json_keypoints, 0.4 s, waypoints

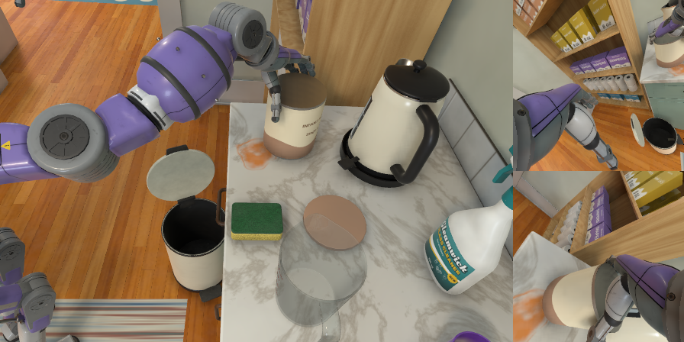R 732 -437 1005, 14 -42 -90, 95 32 0, 96, tips 9 -33 110, 22 127 110, 4 128 111, -13 129 107. L 484 -29 1151, 0 0 -100, -100 0 0, 96, tips 15 12 123, 21 -106 124, 4 -106 125, -13 -107 122. Camera 253 -762 1448, 50 41 -76, 69 -72 6
{"right": {"points": [715.1, -387.0, 1113.2, 677.2, -455.8, 1005.5, 786.9, -418.1, 1005.3], "thumb": [9.2, -32.6, 109.7], "index": [22.5, 127.5, 109.8], "middle": [3.8, 128.5, 111.1], "ring": [-13.3, 128.6, 107.1]}, "left": {"points": [484.1, -28.8, 1271.4, 426.0, -29.0, 1151.5, 542.0, -28.8, 1151.4], "thumb": [15.1, 12.0, 123.1], "index": [21.1, -105.7, 124.2], "middle": [4.0, -106.2, 125.3], "ring": [-12.5, -106.9, 121.5]}}

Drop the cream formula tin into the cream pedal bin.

{"right": {"points": [715.1, -386.9, 1113.3, 678.3, -455.2, 1005.6, 785.9, -418.2, 1005.4], "thumb": [-1.4, 14.9, 124.6], "index": [24.2, 127.0, 111.8], "middle": [2.9, 107.7, 119.9], "ring": [-13.5, 114.6, 117.2]}}
